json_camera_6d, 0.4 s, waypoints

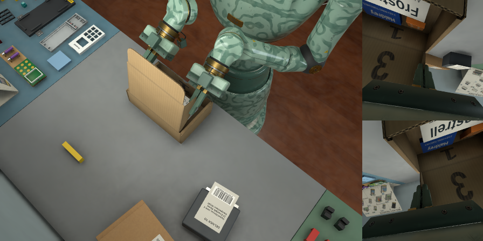R -121 -156 944, -59 76 25, 70 64 -31, 2. L 28 -32 889, -50 84 22, 81 54 -22, 2. Base. Camera 935, 1 -41 -91
{"right": {"position": [-0.121, -0.156, 0.944], "rotation": [0.395, 0.009, 0.919, 0.700, 0.644, -0.307], "gripper": 0.002}, "left": {"position": [0.028, -0.032, 0.889], "rotation": [0.305, -0.073, 0.949, 0.811, 0.543, -0.219], "gripper": 0.002}, "base": [0.000, 0.000, 0.000]}

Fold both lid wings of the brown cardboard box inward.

{"right": {"position": [-0.109, -0.160, 0.979], "rotation": [0.137, 0.351, 0.926, 0.708, 0.619, -0.339], "gripper": 0.017}, "left": {"position": [0.044, -0.032, 0.922], "rotation": [0.046, 0.266, 0.963, 0.807, 0.559, -0.193], "gripper": 0.000}, "base": [0.000, 0.000, 0.000]}
